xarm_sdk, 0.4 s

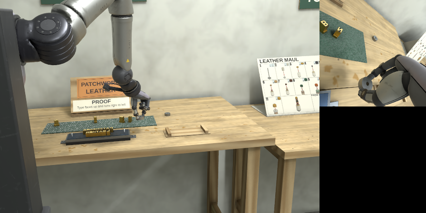R 398 -387 68, -1 -1 -100, 73 -69 0, 12, tips 13 22 104, 13 55 105, 6 38 53, -9 36 47. Base. Camera -750 -312 435, 95 -12 -28, -14 -99 -3
arm.set_servo_cartesian([398.0, -387.1, 68.2, 179.9, 0.7, 46.5])
arm.set_gripper_position(125)
arm.move_thumb(12.9, 22.0, 104.0)
arm.move_index(13.4, 55.0, 105.1)
arm.move_middle(5.6, 37.9, 52.8)
arm.move_ring(-8.9, 36.1, 47.5)
base.move(0.0, 0.0, 0.0)

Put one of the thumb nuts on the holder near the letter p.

arm.set_servo_cartesian([369.2, -329.7, 67.8, 180.0, 0.1, 84.8])
arm.set_gripper_position(0)
arm.move_thumb(13.8, 35.9, 100.2)
arm.move_index(15.1, 41.7, 101.1)
arm.move_middle(5.7, 38.0, 52.7)
arm.move_ring(-8.8, 36.1, 47.4)
base.move(0.1, 0.1, 0.0)
